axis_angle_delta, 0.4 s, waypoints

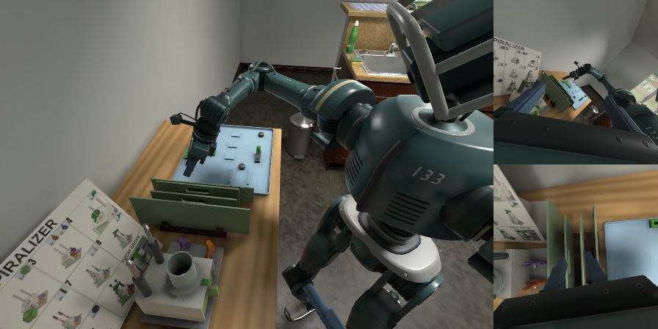R 431 -384 201, 42 -15 -90, -42 -91 -4, 36. L 483 135 423, -7 -99 -10, -91 2 42, 110. Base. Camera 537 190 715, -35 -66 -66, -89 46 1

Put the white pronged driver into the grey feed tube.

right position: -7.3 -12.7 -1.8; rotation: 0.03 0.13 -0.99 16.6
left position: 0.0 0.0 0.0
base: 0.0 0.0 0.0
